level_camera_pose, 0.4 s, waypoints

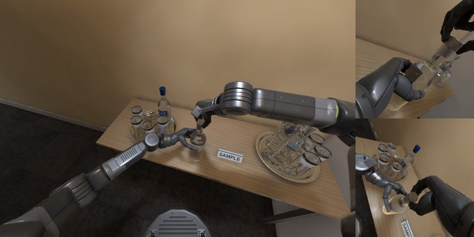R 97 411 355, 0 100 0, -36 0 93, 23, tips 14 28 124, 24 67 125, 6 64 125, -10 42 57, -22 42 51. L 98 551 351, 89 27 -36, -37 1 -93, 64, tips 17 -7 124, 22 -85 125, 5 -87 125, -11 -87 121, -28 -83 109. Base. Head 0 47. Camera 699, 0 74 68, 100 0 0
R524603339500600500464500593023t500500500i500500500m500500500r500500500l500500500 L524638338589527464463501407064t500500500i500500500m500500500r500500500l500500500 B500500500 E500500

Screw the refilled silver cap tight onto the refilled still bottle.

R524603339500600500490500599008t505534485i498482494m499484492r500501499l501500500 L524640338589527464463500407050t495450486i498526496m499516498r500507500l500501500
